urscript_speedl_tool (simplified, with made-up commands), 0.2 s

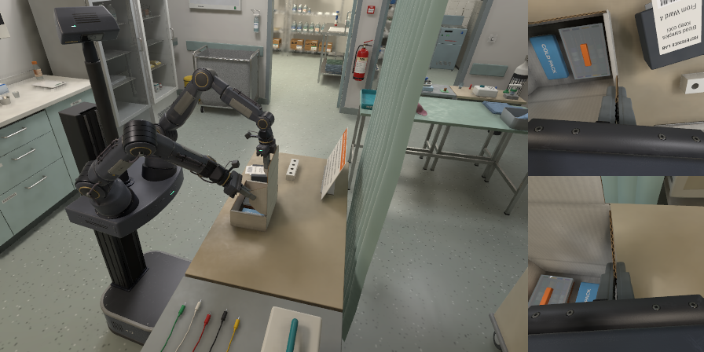R -25 768 1026, 81 59 -4, -4 -1 -100, 2. L 34 768 1267, 6 100 -3, 44 0 90, 2. Base. Camera 1771, 1 55 84, 100 -3 0

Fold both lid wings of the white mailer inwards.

right: speedl(in_tool([-0.038, -0.056, -0.015, -0.79, 0.38, 0.56]), a=5)
right: rq_move(255)
left: speedl(in_tool([0.034, -0.057, 0.024, -0.09, -0.40, -0.97]), a=5)
left: rq_move(254)
set_base([0.000, 0.000, 0.00])
